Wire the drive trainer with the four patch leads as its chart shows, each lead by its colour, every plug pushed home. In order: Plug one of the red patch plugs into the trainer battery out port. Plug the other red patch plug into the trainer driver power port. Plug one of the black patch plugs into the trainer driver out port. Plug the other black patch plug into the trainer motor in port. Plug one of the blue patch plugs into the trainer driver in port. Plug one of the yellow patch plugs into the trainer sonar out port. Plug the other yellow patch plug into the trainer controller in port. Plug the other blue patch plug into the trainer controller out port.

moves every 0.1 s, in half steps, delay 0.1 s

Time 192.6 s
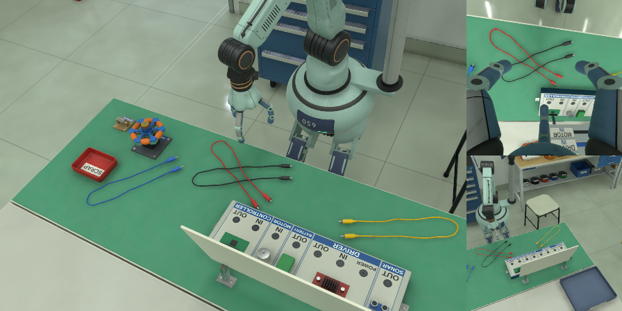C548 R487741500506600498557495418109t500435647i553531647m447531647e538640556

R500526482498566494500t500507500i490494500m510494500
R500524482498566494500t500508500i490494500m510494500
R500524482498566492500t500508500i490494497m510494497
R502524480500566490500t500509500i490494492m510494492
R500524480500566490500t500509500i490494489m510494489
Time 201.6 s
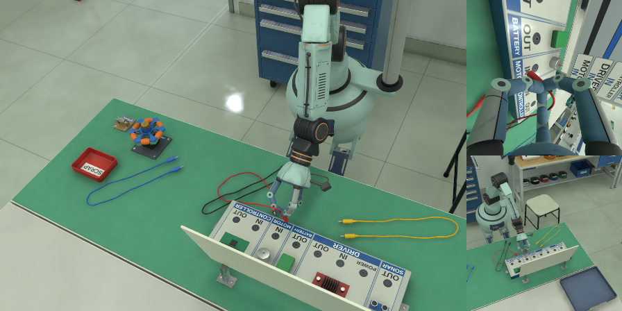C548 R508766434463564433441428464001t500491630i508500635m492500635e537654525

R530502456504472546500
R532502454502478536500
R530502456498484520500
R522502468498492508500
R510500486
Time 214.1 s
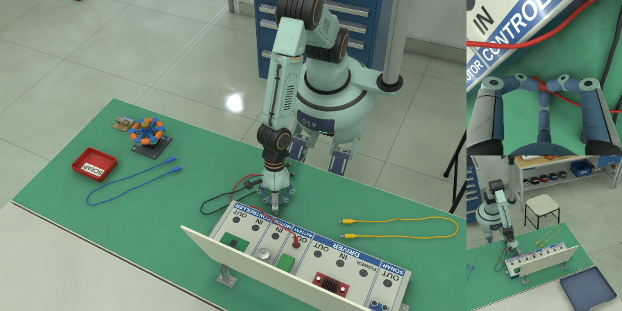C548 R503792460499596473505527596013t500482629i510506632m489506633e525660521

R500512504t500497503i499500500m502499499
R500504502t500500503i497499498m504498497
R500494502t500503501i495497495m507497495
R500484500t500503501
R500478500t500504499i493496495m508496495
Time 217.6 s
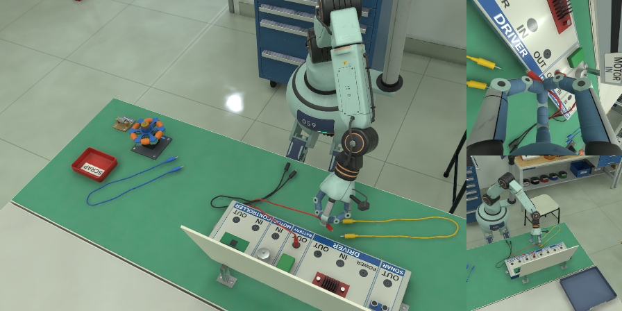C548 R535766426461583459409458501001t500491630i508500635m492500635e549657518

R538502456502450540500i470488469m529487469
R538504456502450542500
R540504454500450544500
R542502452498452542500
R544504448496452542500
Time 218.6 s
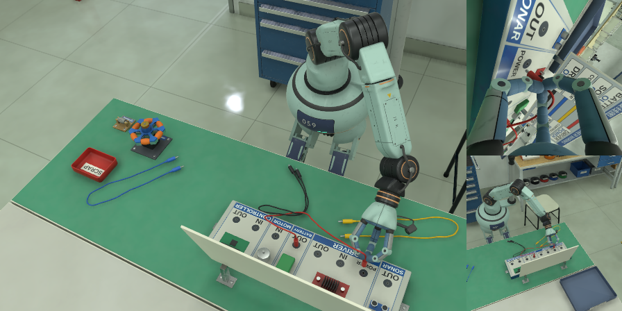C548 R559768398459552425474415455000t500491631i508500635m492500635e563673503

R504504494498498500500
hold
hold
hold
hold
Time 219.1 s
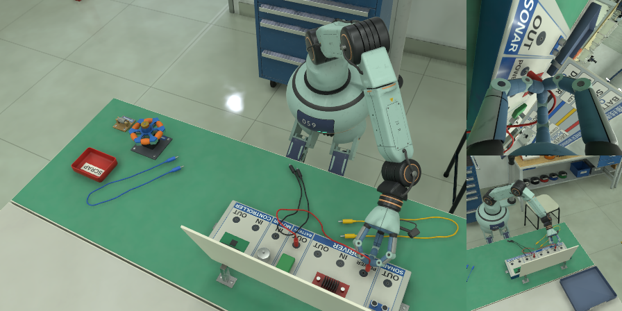C548 R560769397460551424475414456000t500491631i508500635m492500635e564675502

R494500498502500500500
R488500496504500500500
R490502496504500500500
R494504498
R496504498
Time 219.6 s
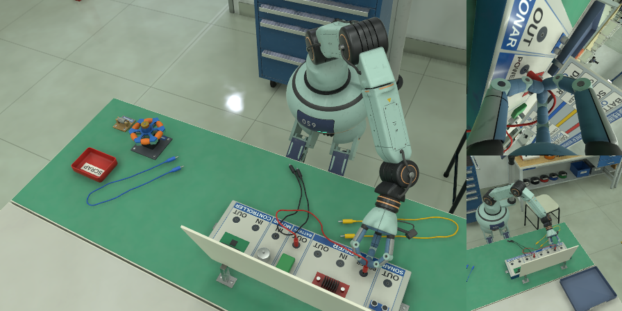C548 R558769396460553425475415454000t500491631i508500635m492500635e563675502

R494504498
R496506498
R498506498
R500506500
R500508500
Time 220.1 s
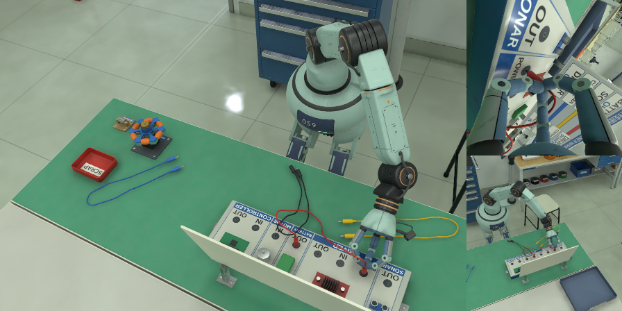C548 R557770396460553425475415454000t500491631i508500635m492500635e563676501

hold
R500506500t500516488
hold
hold
Rt500516487i470487468m530486468
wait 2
R500510498502500498500
R500514500504500498500
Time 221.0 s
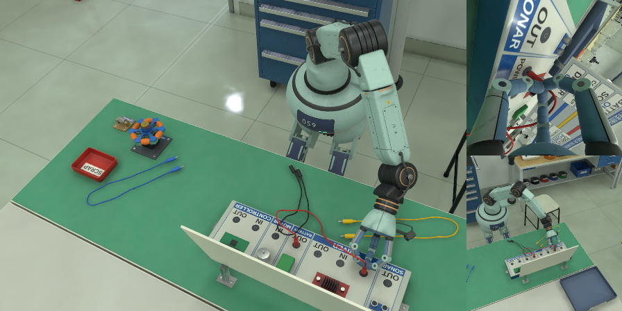C548 R557771396460552425475415454000t500492631i508500635m492501635e563677501

R500518500506500498500
R500522500506500498500
R500526500508500496500
R500524500
R500528500506500496500
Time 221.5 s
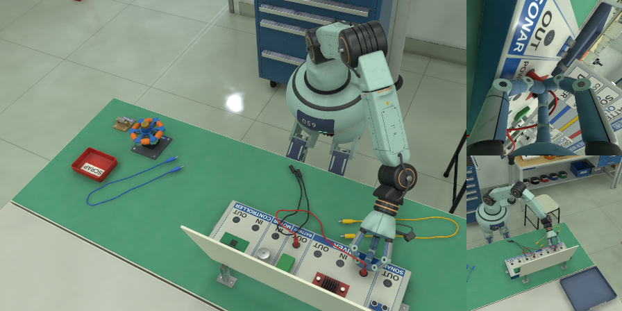C548 R558773396461556427473417451000t500493631i508501635m492502635e563677500

R500534498508500496500
R500538498510498496500
R500542498i469484467
R498542498508500498500
hold
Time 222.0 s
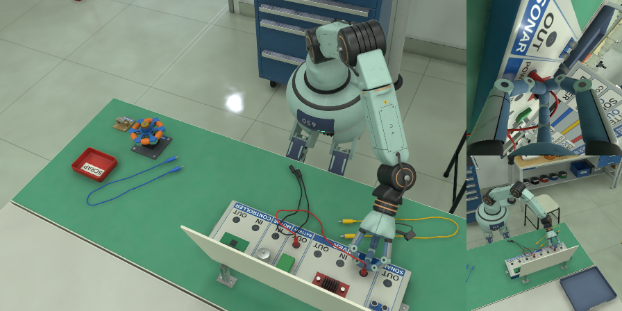C548 R558773396463559429471419448000t500495630i508504635m492504635e562677500

Ri469483468
hold
hold
R500522498494500506500t500511490i472485472m528484472
R500504500486500510500t500501496i485492485m514491485
R500500500490500508500t500490501i502503495m497502495
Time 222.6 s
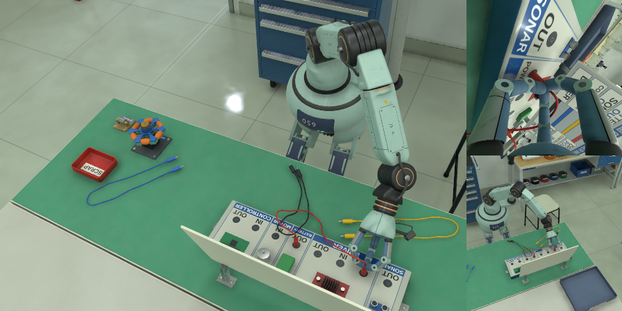C548 R558773397462558428472418450000t500495631i508503635m492504635e563677500

R500498500t500486502i509508497m490507497
Ri510510498m489509498
R500496500t500490503i509507501
R500494500t500496501i504502501m496503501
R502492502m500500501
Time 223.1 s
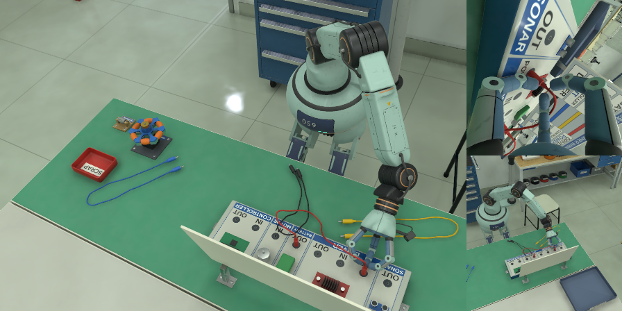C548 R558772396460553425475415454023t500480633i517510632m483510632e563677500

R504490508
R506490512t500501499
R510488520
R514486526
R518482530t500501500
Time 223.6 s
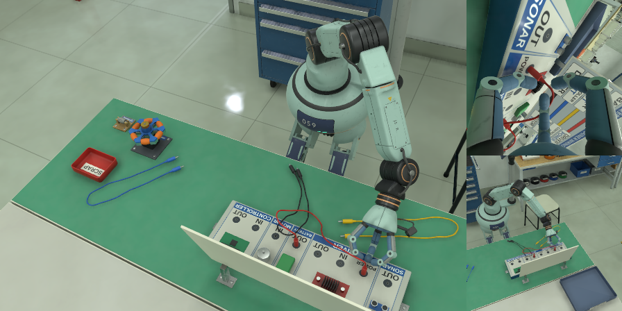C548 R559770399460553425475415454025t500479632i518510633m483510632e564674503

R516480528
R510488518
hold
hold
hold
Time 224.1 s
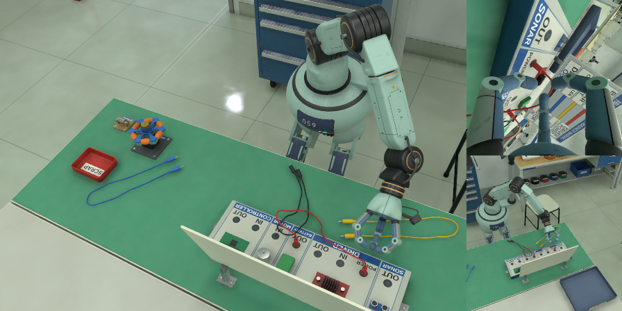C548 R562766405460553425474415454025t500480632i518510633m483510632e565670506

R490500520t500498500i501501500m498501500
R480498542504500500500
R468496564512504500500
R460498580520508500500
R456498594528512498500
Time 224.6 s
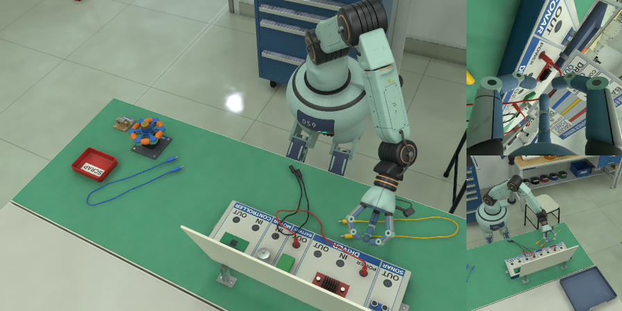C548 R558766413459556428474417451028t500478632i519511633m481511633e562665510

R452498600534516494500
R448496604538520486500
R450496604538522480500
R450496604534522476500
R450496604530524472500
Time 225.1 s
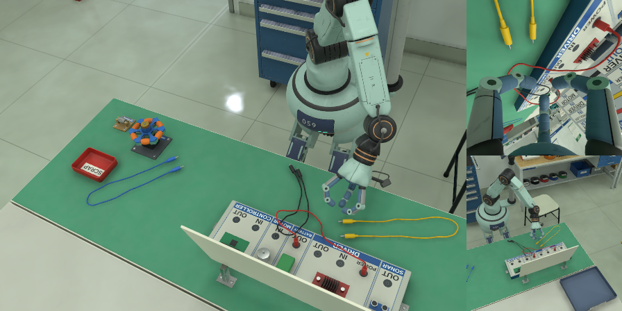C548 R544766441456578454459438433028t500478632i519511633m481511633e554653524

R448496604524526468500
R446496606520528464500
R446498604514530464500
R448502604510532466500
R448522600510536466500
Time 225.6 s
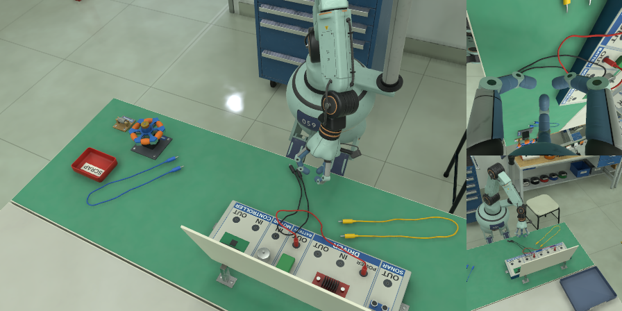C548 R530766471476595480429469436028t500478632i519511633m481511633e544643542

R452542592510536470500
R460560576514532476500
R468568560516524482500
R478562542514516490500
R486546526510508496500
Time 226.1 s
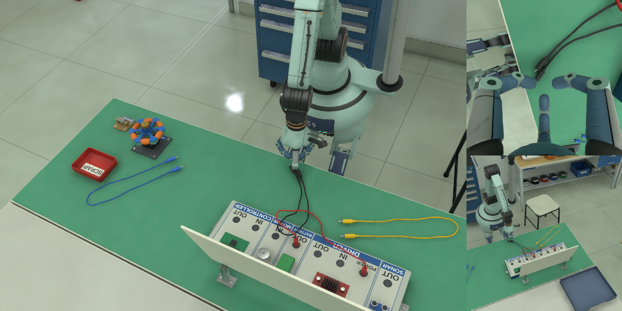C548 R519779494498600495409496459028t500478632i519511633m481511633e537644542

R494526514
R498508504
hold
R500500500
hold
hold
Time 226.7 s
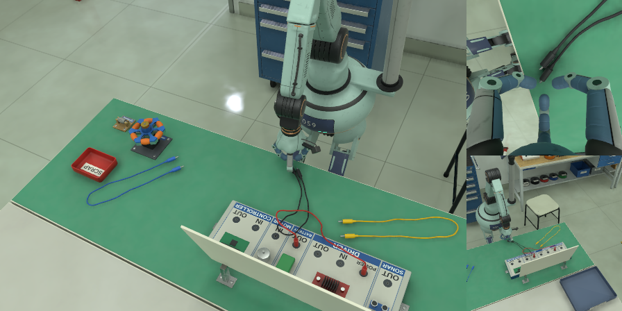C548 R517785498500600500408500462028t500478632i519511633m481511633e534647537

R500514496500504500500
R500528494500506500500
R500532494500506500500
R500528498500504500500
R500522500500502500500
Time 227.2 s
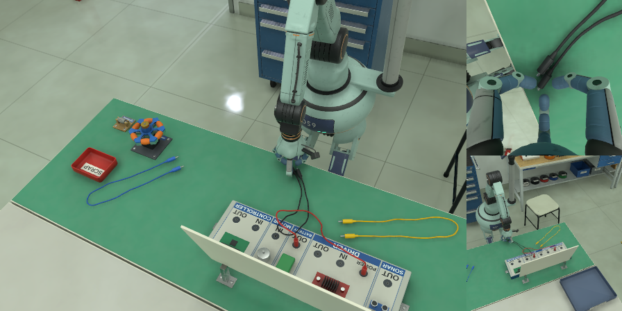C548 R517791497500600500406500465028t500478632i519511633m481511633e532650533

R500518500500502500500
R500510500
hold
R500502500
hold
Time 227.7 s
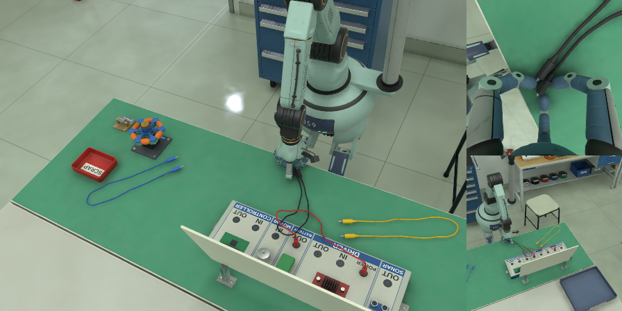C548 R517794497500600500406500466028t500478632i519511632m481511632e531652530

hold
R500506500
R500510500t500500501i501500501
R500510500
hold
Rm500500502
hold
Rt500500502
hold
Ri502500502m499501502
hold
Rt500504501i497497501m503498501
R500512500m504498501
Ri496497501
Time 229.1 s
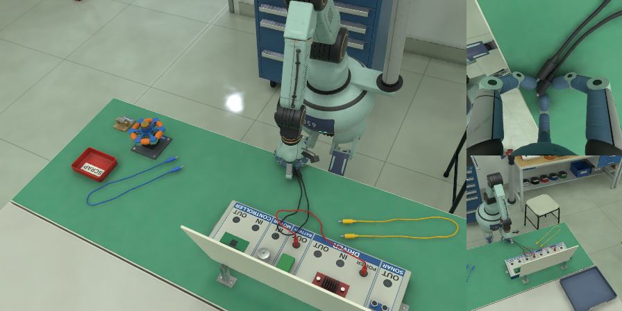C548 R517794497500600500406500466027t500479632i519511632m481511632e531652530

R500512500t500503501i496498501m504498501
Ri501500501m503498501
Rt500498501m503498501
Rt500499500i499499500m501499500
Rt500501499i496498498m503498498
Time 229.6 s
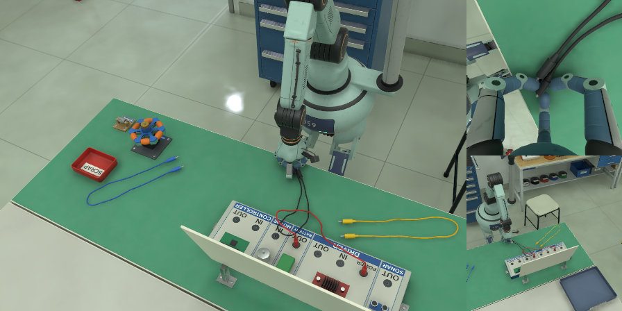C548 R518794497500600500406500466018t500483632i515509632m486508632e531652530

Rt500504498i493497497m505497497
R500502500
R500492500t500503500i497497499
R500486500i500498500m503497499
R500482500i502499501m501498499
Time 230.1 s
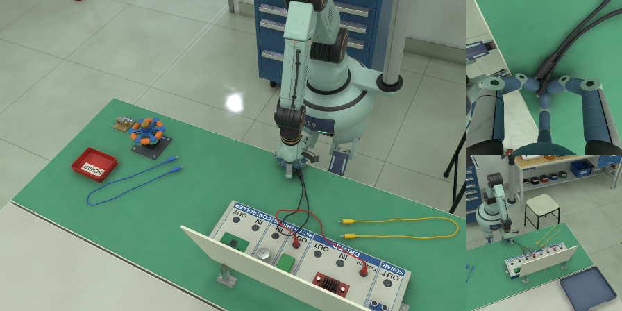C548 R517794497500600500406500466013t500483631i510507630m488508630e531652530

R500488500m501497500
hold
Rt500505498i499498500
hold
Rm502496498
